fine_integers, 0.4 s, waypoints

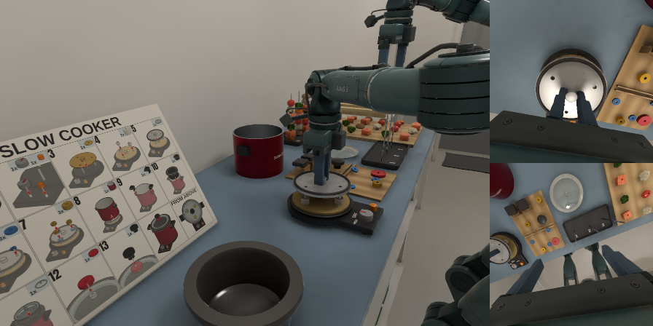R 416 27 286, 0 0 -100, 0 -100 0, 110. L 409 377 88, -1 0 -100, 17 -99 0, 21. Base. Camera 74 949 399, 66 -64 -38, -71 -70 -4
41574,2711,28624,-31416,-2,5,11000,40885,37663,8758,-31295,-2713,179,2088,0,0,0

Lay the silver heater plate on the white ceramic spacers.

41560,2702,28627,-31414,-2,4,11000,40875,37635,7887,-31283,-2708,39,0,-20,8,0
